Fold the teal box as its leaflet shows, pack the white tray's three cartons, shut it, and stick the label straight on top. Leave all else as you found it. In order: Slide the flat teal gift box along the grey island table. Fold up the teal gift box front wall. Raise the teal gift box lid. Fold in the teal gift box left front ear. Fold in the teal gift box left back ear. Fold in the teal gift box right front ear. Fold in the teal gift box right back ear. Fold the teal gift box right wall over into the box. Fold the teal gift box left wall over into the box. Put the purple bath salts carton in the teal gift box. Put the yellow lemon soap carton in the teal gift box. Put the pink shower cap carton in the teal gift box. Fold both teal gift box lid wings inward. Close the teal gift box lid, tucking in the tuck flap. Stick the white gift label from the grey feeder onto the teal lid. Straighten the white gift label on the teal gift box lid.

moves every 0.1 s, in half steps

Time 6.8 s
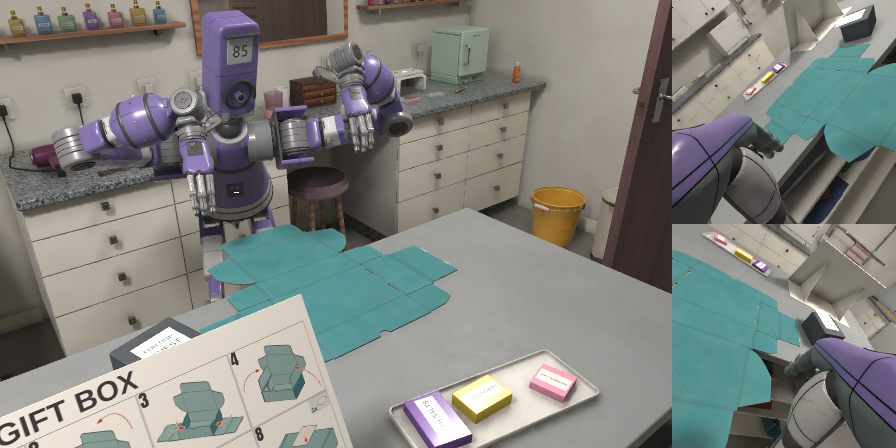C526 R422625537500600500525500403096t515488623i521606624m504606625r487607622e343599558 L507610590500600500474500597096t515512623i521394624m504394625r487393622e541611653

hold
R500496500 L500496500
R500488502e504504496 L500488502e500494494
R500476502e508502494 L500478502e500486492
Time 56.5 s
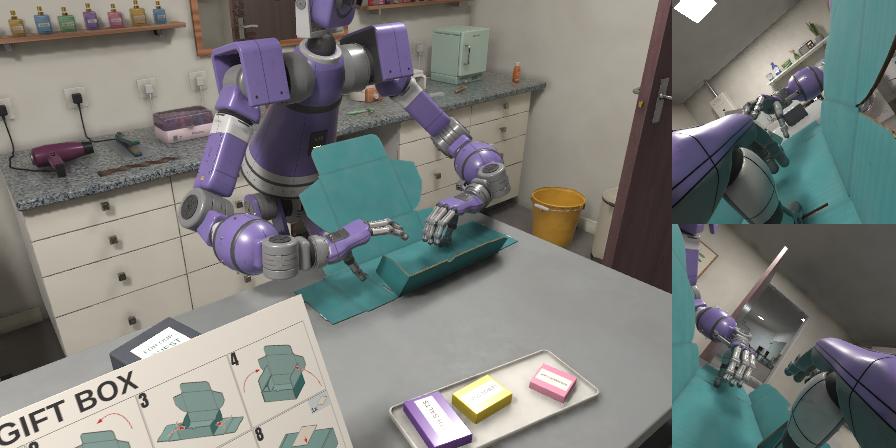C526 R516640494567568531563426525096t515488623i521606624m504607625r487607622e424628524 L554653532457582462562557554044t516479620i521420625m504420625r488419622e580622633

R410510495512498506500t500499500
R412512513514500508500
R420512529514502510500
R434510533514502510500e436480531
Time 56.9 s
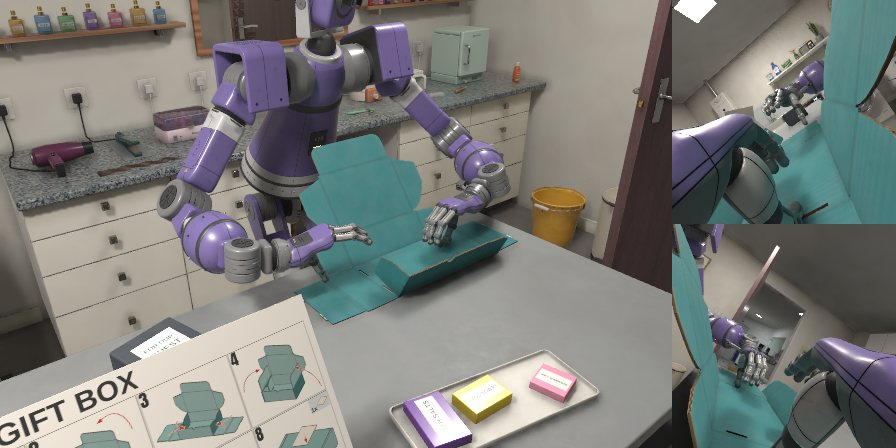C526 R499642496564568536567428519096t515487623i521606624m504607625r487607622e411625529 L554653532457582462562557554044t516479620i521420625m504420625r488419622e580622633

R452508527512502508500
R476506514
R492502504502500502500
hold
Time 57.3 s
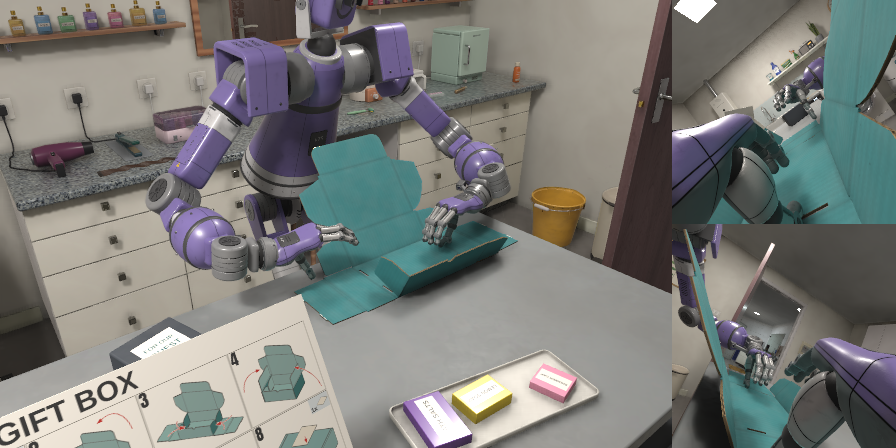C526 R492643500561569539569429515096t515487623i521606624m504607625r487607622e404622532 L554653532457582462562557554044t516479620i521420625m504420625r488419622e580622633

hold
R492506518508500504500
R483512540512498508500
R485512556510498506500
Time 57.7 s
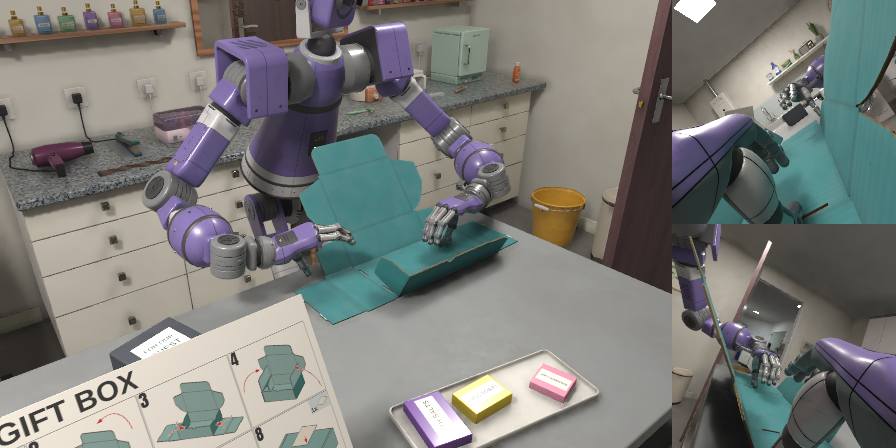C526 R490644505559569543572431512096t515487623i521606624m504607625r487607622e402622535 L554653532457582462562557554044t516479620i521420625m504420625r488419622e580622633

R499508562
R527506562
R551504551
R550502507
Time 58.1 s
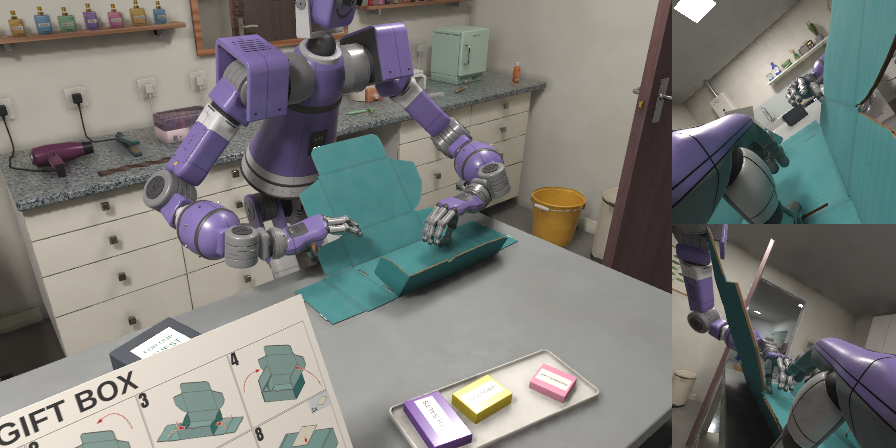C526 R494645516558568544572432511096t515487623i521606624m504607625r487607622e400623541 L554653532458582462562557554044t516479620i521420625m504420625r488419622e580622633

R537498463e533506460
R537492441500496500500
R547484441500492500500
R557474461502490498500t499501500
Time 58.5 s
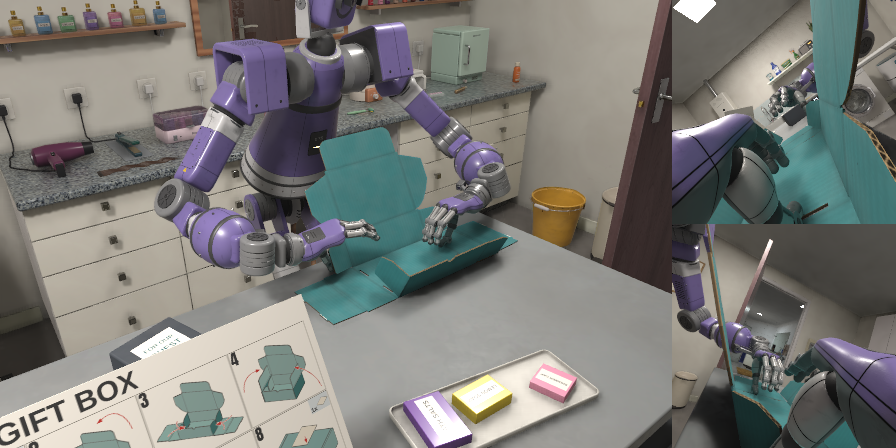C526 R504643506557568546571431514096t516487623i521606624m504607625r487607622e409625531 L554653532458582462562557554044t516479620i521420625m504420625r488419622e580622633

R562466481502490498500
R568470501502490498500
R570478519500490498500
R565492537500490498500t499502501
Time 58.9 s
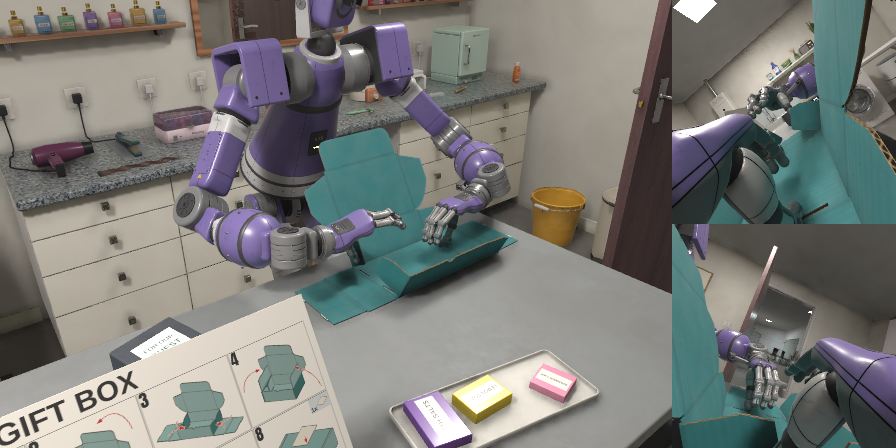C526 R518637508554567551569430518096t515486622i521606624m504607625r487607622e421627524 L554653532458582462562557554044t516479620i521420625m504420625r488419622e580622633

R555504549502490496500t499503501
R543518557502492498500
R529526558500496498500t499503501
R513532554t500503501
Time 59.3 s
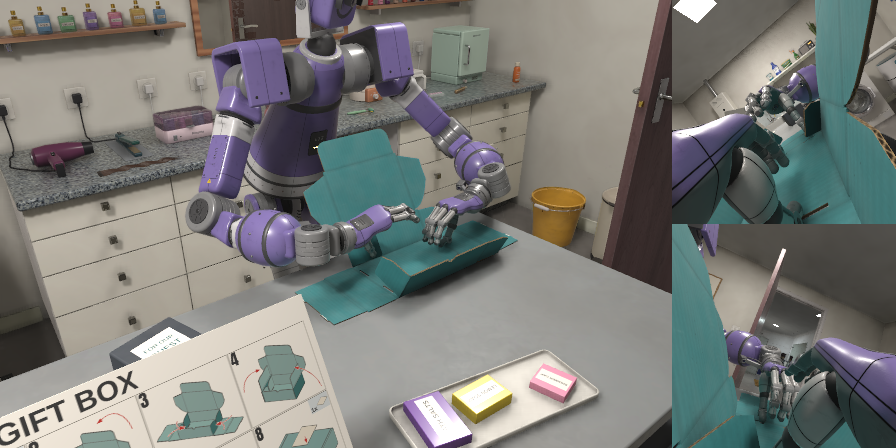C526 R526641520552566554567429521096t514487623i521606624m504607625r487607622e427631527 L554653532458582462562557554044t516479620i521420625m504420625r488419622e580622633

R499528540t500503501
R494498492
R489468444500502500500t501501500e502478464
R469462416500506502500t502499500
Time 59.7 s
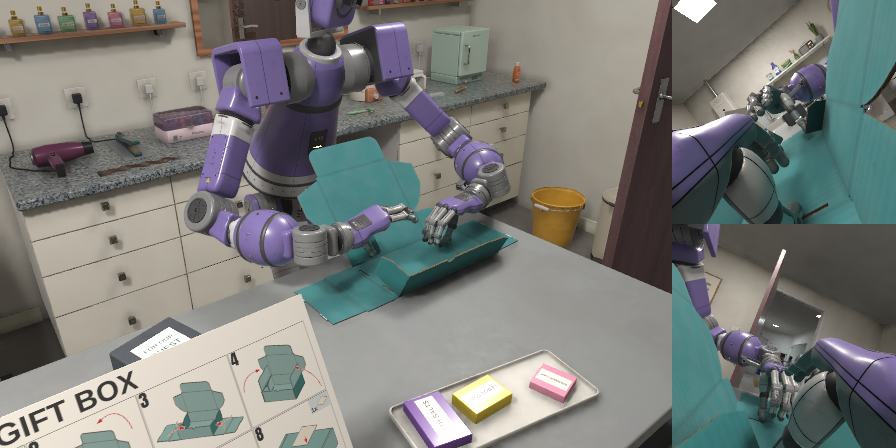C526 R524639516553566554567429521096t514490624i521606624m504607625r487607622e426630527 L554653532457582462562557554044t517479620i521420625m504420625r488419622e580622633

R447476417498510502500t501498500
R451480435486504496500t501498500
R469478454476494492500 L498514502
R484480468474492492500t500499500 L494486500500500502500
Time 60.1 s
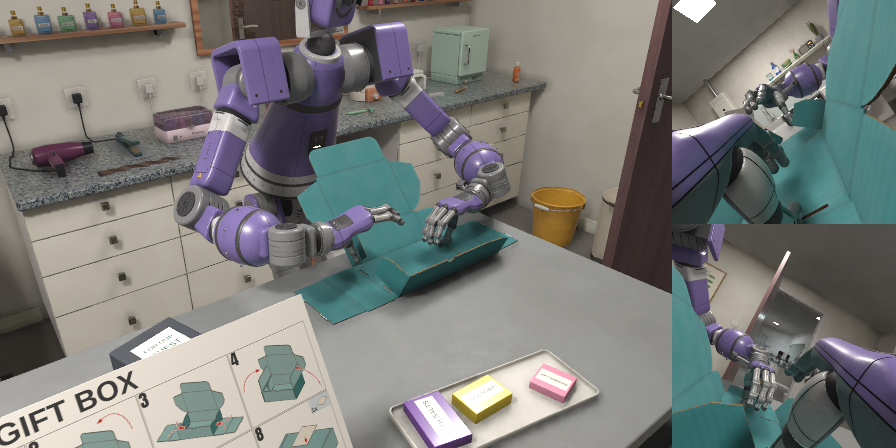C526 R515635503555569546565429528096t515488623i521606624m504607625r487607622e422625522 L554653532457582462562557554045t516480620i521420625m504420625r488419622e580622633

R492486478480492492500 L492458496
R494492488 L494460496
R498498496 Lt499497502
L500498500t498491503
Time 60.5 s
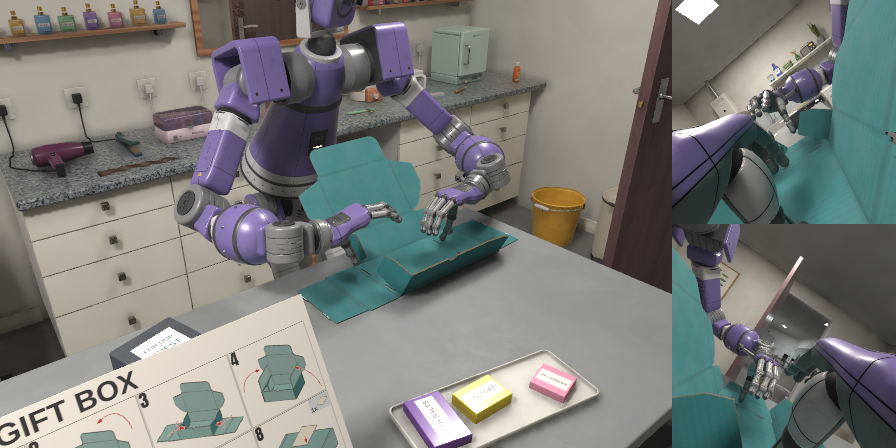C526 R514633501556571543562429535096t515488623i521606624m504607625r487607622e423624520 L553647532457582462562557554060t517495623i521420625m504420625r488419622e582621633

L500500500t498490502
Lt499494501
hold
R504500502496500502500t500505501i500495501m500494500r500494500 L512496504t500507500i500492500m500492500r500492500
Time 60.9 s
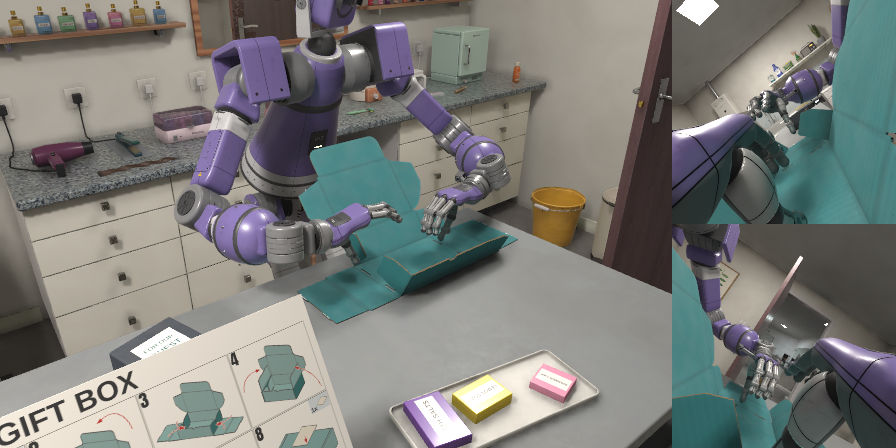C526 R515633501556571543562430535096t515488623i521605624m504606625r487607622e423624519 L553647532457582462562557554053t515487624i521420625m504419625r488419622e581621633

R512500504490500506500t500510501i500489501m500489500r500488500 L534492512498502504500t500513500i500486500m500487500r500487500
R522500508484498510500t500510501m500488500r500488500 L562486523494504506500t500517500i500483500m500483500r500483500
R530504514480496516500t500512500i500489500m500488500r500488500 L584480531492506508500t500517499i500486500m500483500r500486500
R536508518478498520500t500513500i500488500m500488500r500488500 L596478531492500510500t500513499i500490500m500487500r500487500e516482510
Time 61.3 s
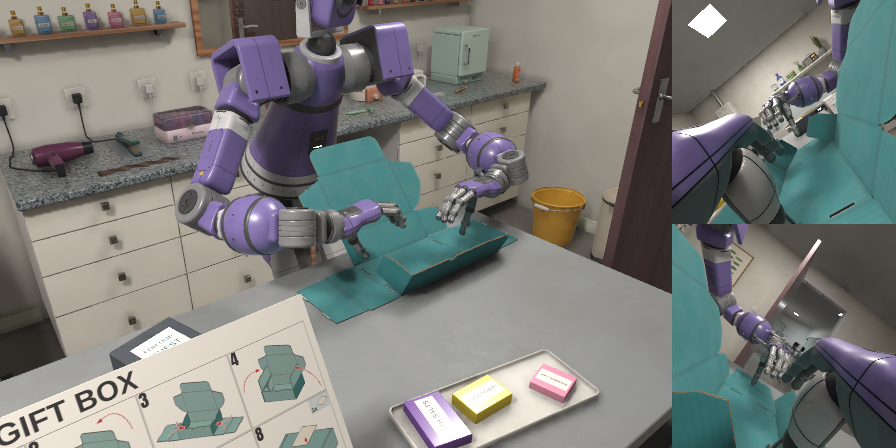C526 R519634503549580534567440544074t515502624i521591625m504591625r487591622e425623517 L566643537452578460560563550094t515508624i521399625m504398626r487399622e583619635

R538514521478500524500t500513500i500488500m500488500r500488500 L594480521490486512500i500493499e510486514
R538526523482500526500t500513500i500488500m500488500r500488500 L586486509488476514500i500496499e500496518
R538538523484500526500t500512500i500488500m500488500r500488500 L574490499488468512500
R532558520486500522500t500510500i500488500m500488500r500488500 L568498481490464510500
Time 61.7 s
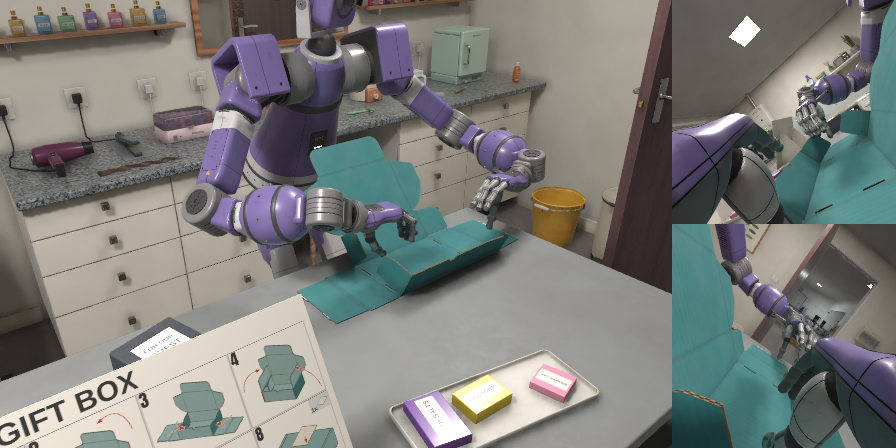C526 R527641507533592523576460551042t515518624i521575626m504575625r487575622e429621513 L584640538455570445545572554096t515512623i521394624m504394626r487393622e584617638

R520574512488500514500t500509500i500495500m500495500r500495500 L563500461492462506500
R506568506494500508500t500502500i500495500m500495500r500495500 L557504441496462504500
R500536502t500502500m500497500 L557506425498462502500
R500508500t500499500i500499500m500499500 L545506435500470500500
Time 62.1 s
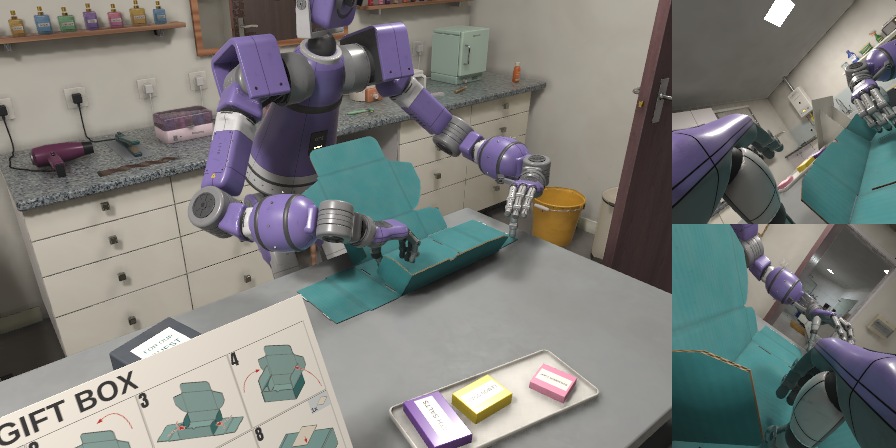C526 R528651508529594519578466552031t515523624i521569626m504569625r487569622e432623515 L597640525468567432527575561096t515512623i521394624m504394626r487393622e581621633

Rt501509498i500495499m500498499 L522506464500484498500
Rt500502500i500499500m500499500 L504502490
Rt500504500i500497500m500498500
R500506500t500509498i500494498m500496499
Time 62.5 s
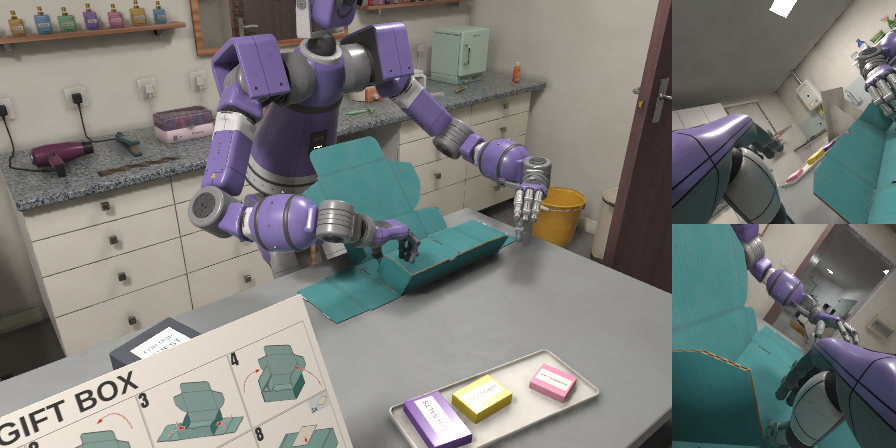C526 R528652508529594519578466552024t515527624i521566625m504567625r487568622e432623515 L598641523472567431526574562096t515512623i521394624m504394626r487393622e581622630

R498518498t500499500i500501500m499500500 L500500500
R498526498 L496506484
R496528498 L487514456e499504462
R496526498t499496501m500501500 L465518438e491510456
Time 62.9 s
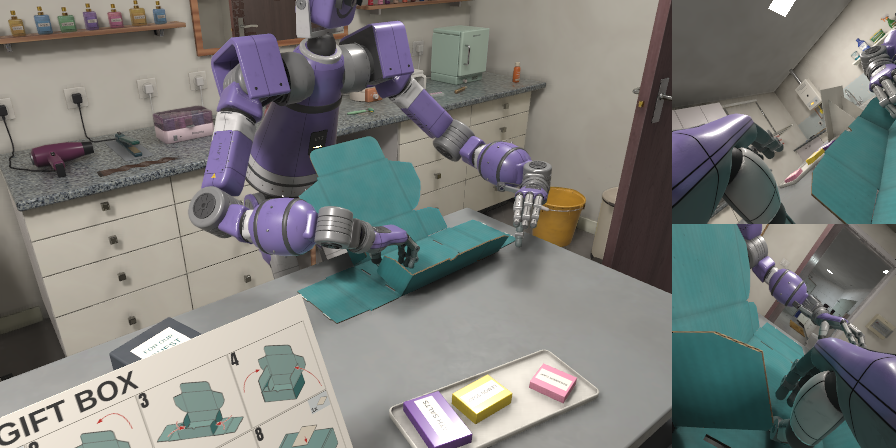C526 R527655507529594519578465552020t516532622i521567625m503568625r487568622e432624516 L596642517472567431526574562096t515512623i521394624m504394626r487393622e581622626

Rt499493502 L437516437e482518468
Rt498490503 L430510467e480518498
Rt498487504 L454504513e488510534
Rt498485504 L463500545500506502500e493504552
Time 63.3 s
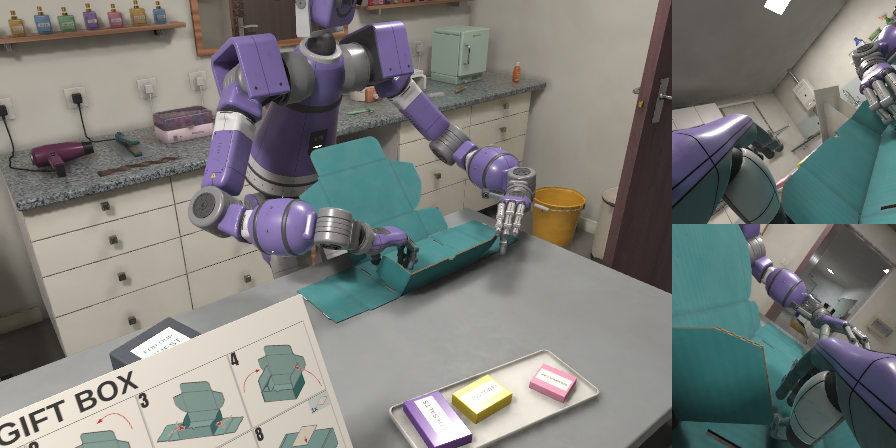C526 R527655507529594519578466552019t516534622i521567625m504568625r487568622e432624516 L586644513472567431526574562096t513514622i521394624m504394626r487393622e578625625

Rt497484504 L457496553500518502500e499498546
Rt497483504 L447488547500528500500t502499501e506492532
Rt497481504 L438480535500534500500e508490516
Rt497480504 L430478519500534502500t502499500e508494496
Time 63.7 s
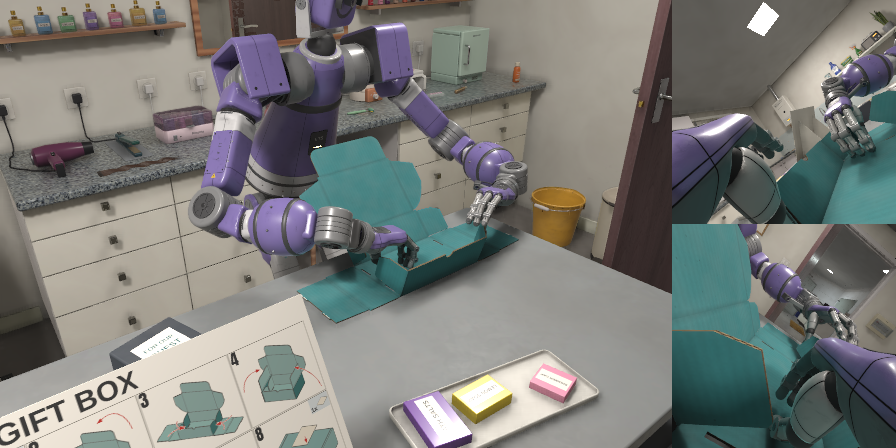C526 R527654507529594519578466552020t516533623i521567625m504568625r487568622e432624516 L573641523459567438538574555096t515512623i521394624m504394626r487393622e579624632

Rt497479503 L426480499500534502500e506498476
Rt497478503 L428488481500534500500
Rt497477503 L432496465500534500500
Rt497476503 L447506449500524500500t502498501
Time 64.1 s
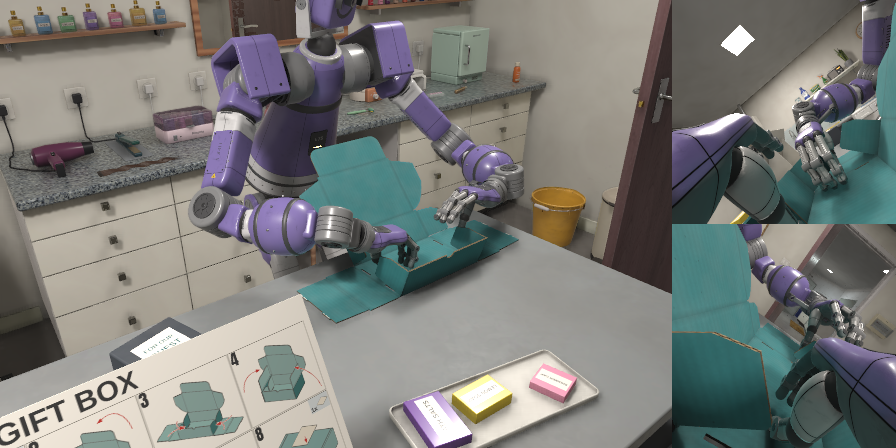C526 R528654507529594519578466552021t516532623i521567625m504568625r487568622e432624515 L559639520447567448549574546096t515513622i521394624m504394626r487393622e579624623

Rt496475502 L465514440
Rt496474502 L481522436
Rt496473502 L497524440
Rt496472502 L504512474502500500500
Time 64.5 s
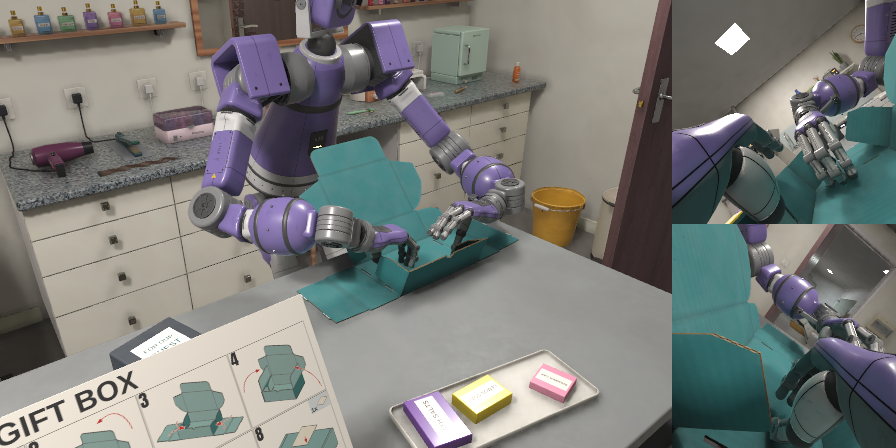C526 R528654507529594519578466552022t516531624i521567625m504568625r487568622e432624515 L554643507444567451551574544096t517512623i521394624m504394626r487393622e576626609

L506488530
Rt496471501 L521476572500492500500e523494588
Rt495470501 L549478583498480500500t499501499e522488610
L565490579500480502500t498501500
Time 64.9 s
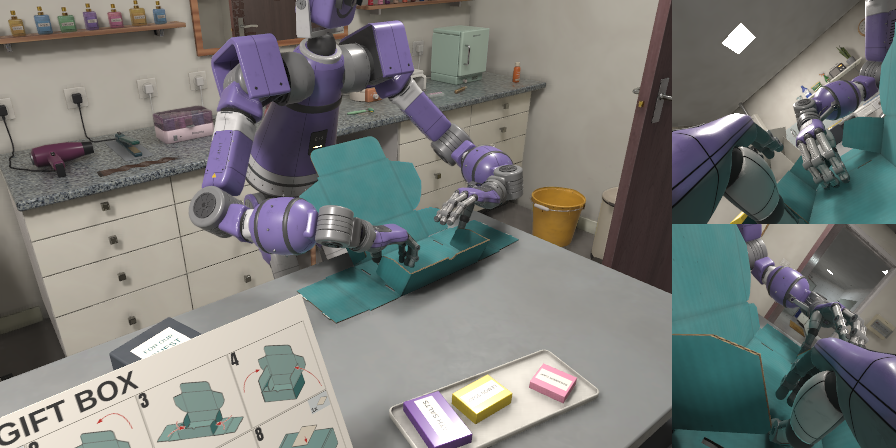C526 R528654508529594519578465552024t515529624i521567625m504568625r487568622e432624516 L561639521449567446547574548096t517512623i521394624m504394626r487393622e579624623

Rt496471501 L563500575504492504500
Rt496471501 L551508575508500506500t499501500
L541510579510502506500
Rt496470501 L527512582512500508500
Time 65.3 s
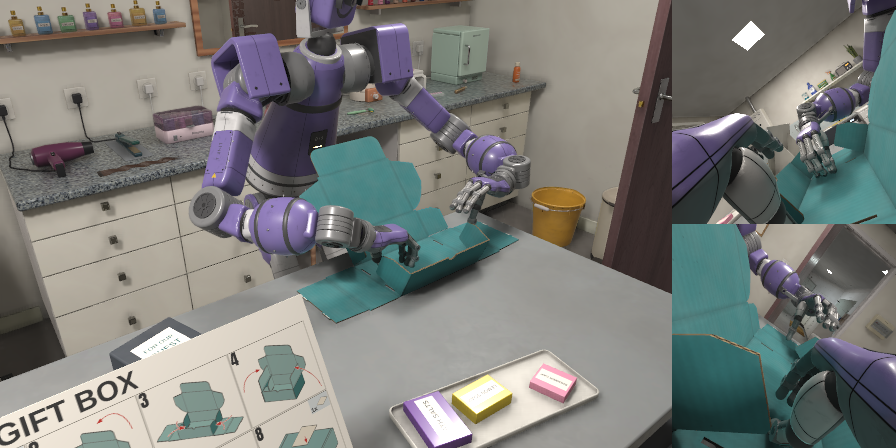C526 R528654507529594519578465552024t516529624i521567625m504568625r487568622e432624516 L570640538447568449543573552096t515512623i521394624m504394626r487393622e581621637

L509514586514498510500e503470576
Rt495469501 L497514580516498510500
L493510564514498508500
L495506540510498506500
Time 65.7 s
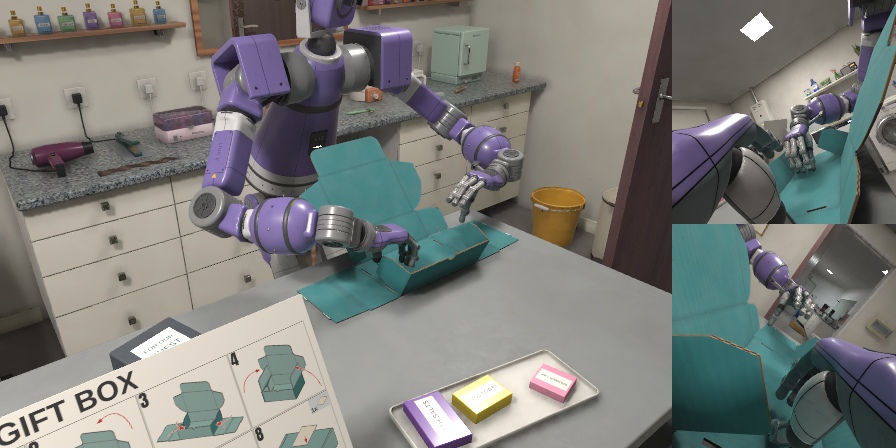C526 R528654508529594519578465552024t515529624i521567625m504568625r487568622e432624516 L570642553444569454538571559096t515513623i521394624m504394626r487393622e580615652

L498504518
Rt496469500
hold
Rt496468500
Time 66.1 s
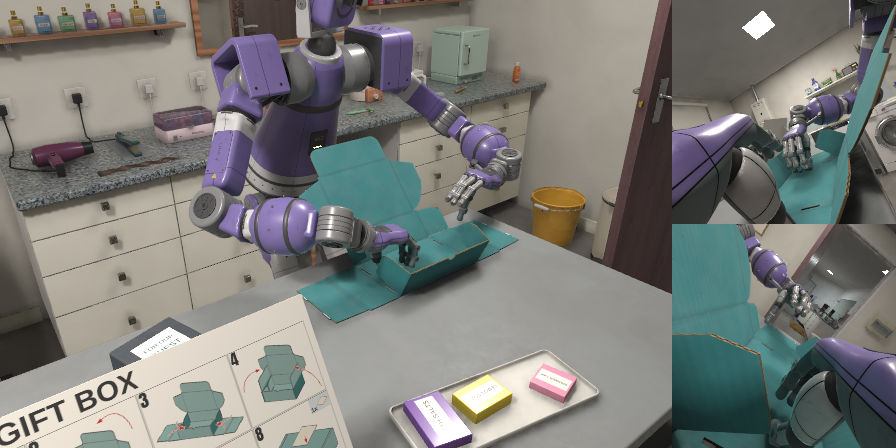C526 R528654508529594519578465552025t515528623i521567625m504568625r487568622e432624516 L570643555443569455537570561096t515513623i521394624m504394626r487393622e580614654

hold
Rt496469501
R494526498 L500502494
Rt496470502
hold
Rt496471502
hold
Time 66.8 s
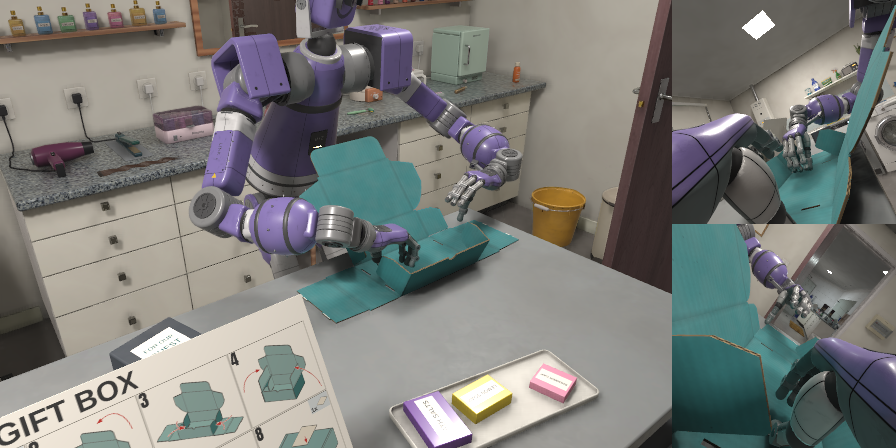C526 R528654508529594519578465552025t515528623i521567625m504568625r487568622e432624516 L569643555443569455537570561096t515513623i521394624m504394626r487393622e580614654

hold
Rt497471501 L486506514506502506500
L470510528512502508500
L454512531510500506500
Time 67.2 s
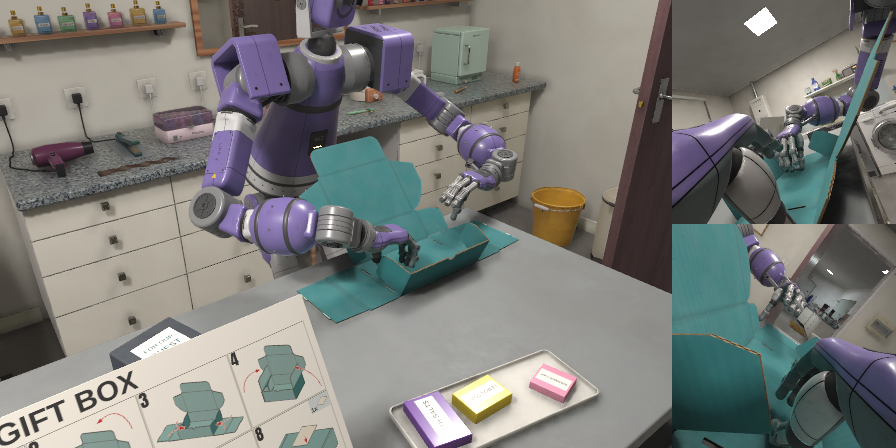C526 R528654508529594519578465552024t515529623i521567625m504568625r487568622e432624516 L565644559440569459535568564096t515513623i521394624m504394626r487393622e579613657

L444508523e488486534
L430506499e488500518
L432504473e492514494
L471504458
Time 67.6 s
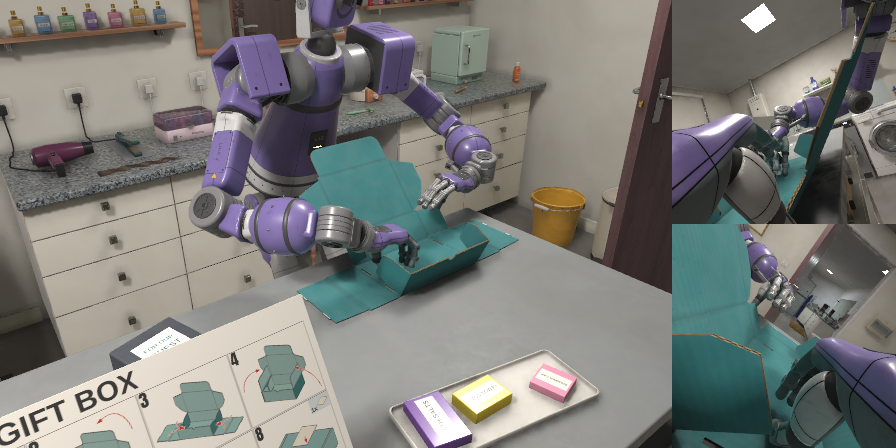C526 R528654508529594519578465552024t515529623i521567625m504568625r487568622e432624516 L552645558440569460534568565096t515513623i521394624m504394626r487393622e577613660

L523498450
Rt497470502 L547492441500504502500
L541482433498508502500
L517470432498510502500t499499500
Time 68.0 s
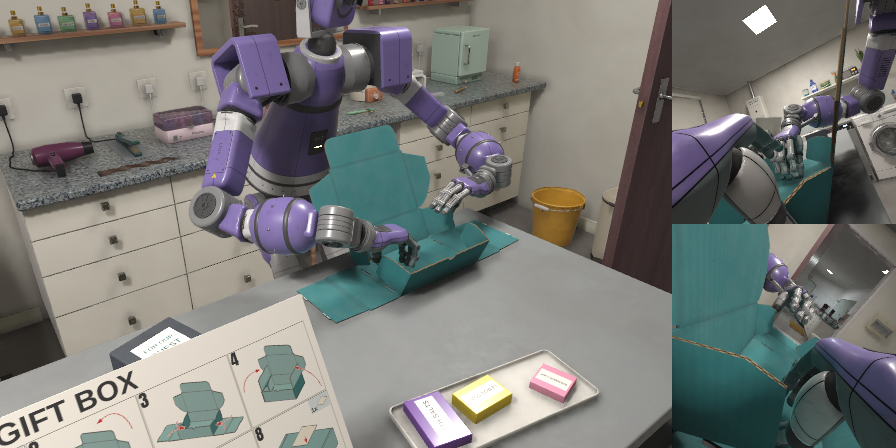C526 R528654508529594519578465552024t516529623i521567625m504568625r487568622e432624516 L559643546438568461536569563096t516513623i521394624m504394626r487393622e580618648

L495464434498510502500
Rt497469501 L473468436498512502500
L457478441500512502500t499498501e505510440
L445492451500510502500e497512450
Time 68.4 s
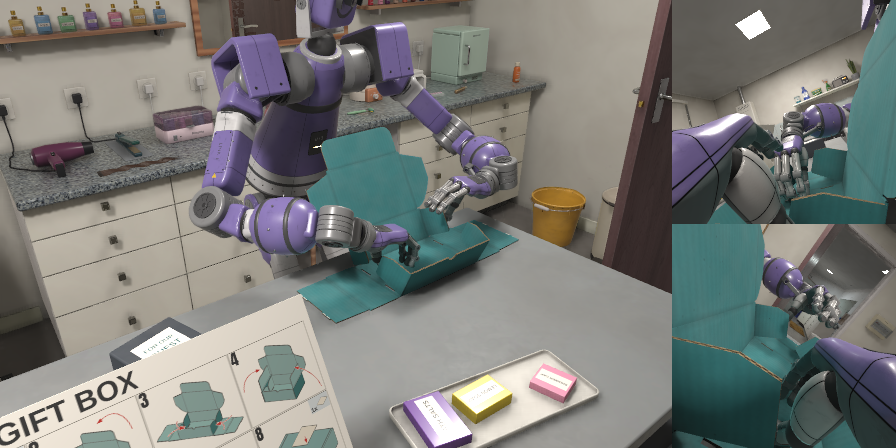C526 R528654508529594519578465552024t516529623i521567625m504568625r487568622e432624516 L554637535434567466539570560096t516515622i521394624m504394626r487393622e582620634

L437506461498510502500e489518462
Rt496469501 L432520479498508502500t498496501
L434530491
L444534505t499497501
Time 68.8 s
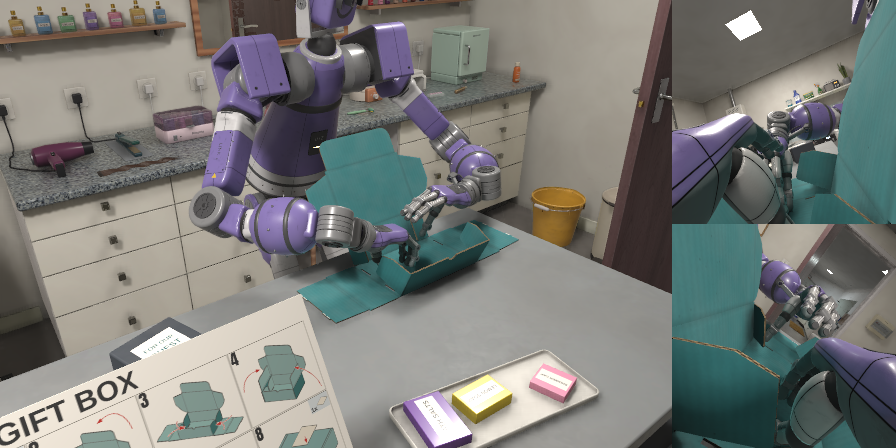C526 R528654508529594519578465552024t516528623i521567625m504568625r487568622e432624516 L539641530431566469542571557096t513511623i521394624m504394626r487393622e579624629

L464530510
L512498500t501499500
Rt496468501 L556468491t502500500
L588462501500494500500t503501500
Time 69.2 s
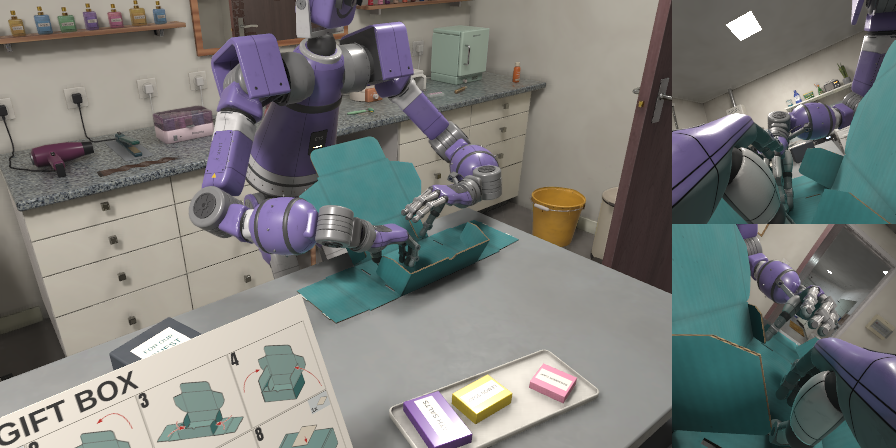C526 R528654508529594519578465552024t515528623i521567625m504568625r487568622e432624516 L544639531432566468542571557096t514510623i521394624m504394626r487393622e578624629

L596474523500490498500t502502500
Rt496468501 L591494537496496494500t501502500e522472530
L585508537488506492500e518478514
L581514537486508490500
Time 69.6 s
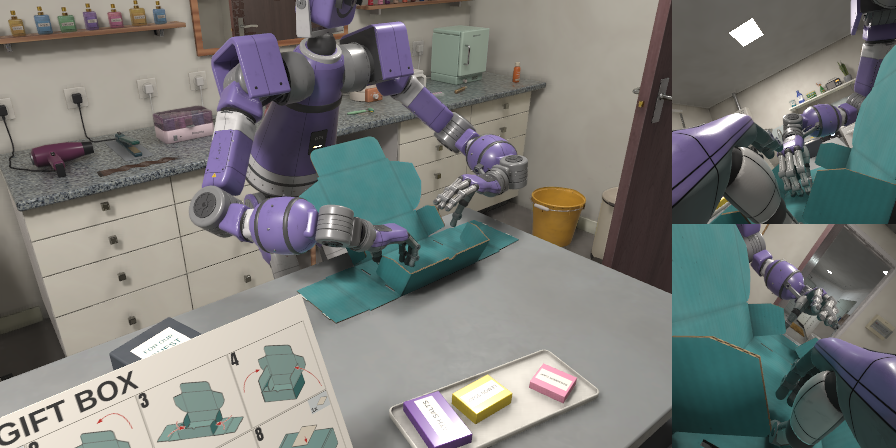C526 R528654508529594519578465552025t515528624i521567625m504568625r487568622e432624516 L563638539435567464544572553096t515512623i521394624m504394626r487393622e583619634

L579516541488506490500
L579516545490504488500
L575518545492502488500
Rt497468500 L575520545492502486500
